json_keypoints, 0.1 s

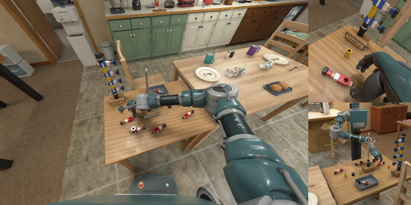R 501 148 78, -10 16 -98, 88 48 -2, 49, tips 15 15 125, 24 78 125, 6 79 126, -10 40 67, -22 39 59. Base. Head 0 51. Camera 130 -1 654, 62 0 -78, 1 -100 0
{"arm": {"points": [513.3, 129.0, 195.6, 470.7, 131.4, 78.3, 530.9, 164.5, 77.2], "thumb": [14.7, 15.0, 124.9], "index": [24.0, 78.2, 125.3], "middle": [6.5, 79.1, 125.7], "ring": [-10.2, 40.0, 66.5], "little": [-21.5, 38.9, 59.4]}, "base": [0.0, 0.0, 0.000], "head": [0.007, 0.894]}

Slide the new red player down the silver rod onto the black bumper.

{"arm": {"points": [513.1, 129.2, 194.9, 471.0, 132.1, 77.5, 530.5, 164.8, 76.6], "thumb": [14.6, 16.9, 124.9], "index": [24.0, 76.8, 125.3], "middle": [6.4, 77.2, 125.6], "ring": [-10.3, 40.2, 66.6], "little": [-21.3, 38.9, 59.4]}, "head": [0.006, 0.894]}
